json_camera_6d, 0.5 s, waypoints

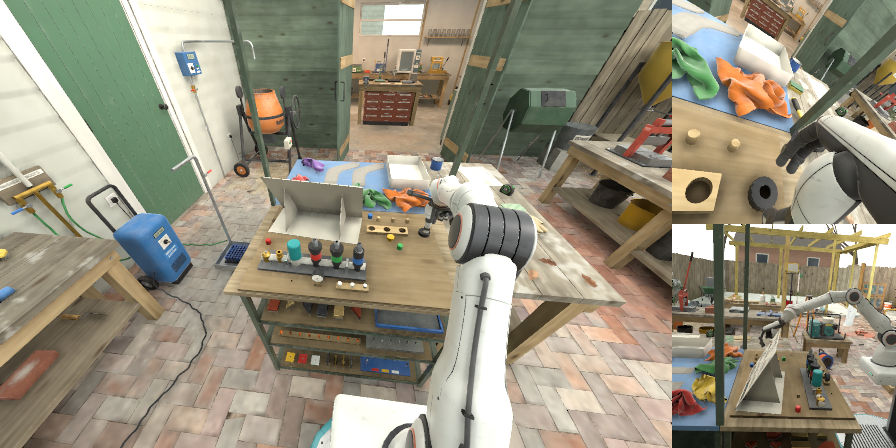R 414 2 998, 1 76 65, 52 -56 64, 63, tips 21 25 177, 33 108 178, 9 109 178, -14 57 94, -30 55 85. Base. Head 6 40. Camera 712, 0 -77 -64
{"arm": {"position": [0.414, 0.002, 0.998], "rotation": [-0.854, -0.335, 0.398, 0.520, -0.562, 0.643], "gripper": 0.063, "thumb": [0.021, 0.025, 0.177], "index": [0.033, 0.108, 0.178], "middle": [0.009, 0.109, 0.178], "ring": [-0.014, 0.057, 0.094], "little": [-0.030, 0.055, 0.085]}, "base": [0.000, 0.000, 0.000], "head": [0.113, 0.692]}

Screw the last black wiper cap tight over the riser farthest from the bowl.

{"arm": {"position": [0.407, 0.028, 1.023], "rotation": [-0.859, -0.328, 0.393, 0.512, -0.565, 0.647], "gripper": 0.063, "thumb": [0.021, 0.025, 0.177], "index": [0.033, 0.108, 0.178], "middle": [0.009, 0.109, 0.178], "ring": [-0.014, 0.057, 0.094], "little": [-0.030, 0.056, 0.084]}, "base": [0.000, 0.000, 0.000], "head": [0.112, 0.692]}
